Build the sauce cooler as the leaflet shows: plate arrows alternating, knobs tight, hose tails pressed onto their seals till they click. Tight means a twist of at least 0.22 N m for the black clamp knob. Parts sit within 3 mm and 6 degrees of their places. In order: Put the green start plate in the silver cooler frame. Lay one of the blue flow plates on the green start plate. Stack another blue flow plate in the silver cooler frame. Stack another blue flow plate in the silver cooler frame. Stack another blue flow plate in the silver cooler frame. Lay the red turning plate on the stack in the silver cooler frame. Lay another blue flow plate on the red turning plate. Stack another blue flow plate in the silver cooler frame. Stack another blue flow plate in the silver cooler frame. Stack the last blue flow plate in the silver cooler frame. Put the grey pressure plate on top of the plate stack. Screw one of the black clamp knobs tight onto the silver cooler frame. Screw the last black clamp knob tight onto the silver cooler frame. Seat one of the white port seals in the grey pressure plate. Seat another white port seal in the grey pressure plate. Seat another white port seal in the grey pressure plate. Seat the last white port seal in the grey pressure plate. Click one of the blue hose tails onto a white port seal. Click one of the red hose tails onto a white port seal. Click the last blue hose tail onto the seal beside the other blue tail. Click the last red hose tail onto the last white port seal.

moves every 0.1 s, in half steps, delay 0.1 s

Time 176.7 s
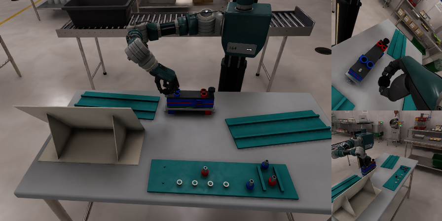C540 R496640450499600498600501507025t515526624i524566626m506566625r490543556l478541551e463607524

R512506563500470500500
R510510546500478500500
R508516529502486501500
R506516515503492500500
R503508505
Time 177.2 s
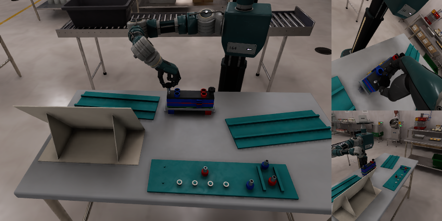C540 R498643464499600498595501530025t515526624i524566626m506566625r490543556l478541551e463606532

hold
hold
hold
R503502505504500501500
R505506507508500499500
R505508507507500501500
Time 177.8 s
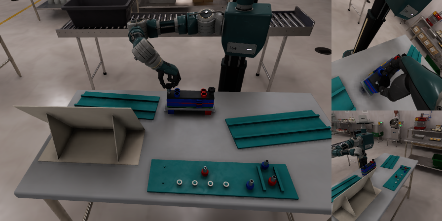C540 R499645465500600500595500532025t515526624i524566626m506566625r490543556l478541551e463607532

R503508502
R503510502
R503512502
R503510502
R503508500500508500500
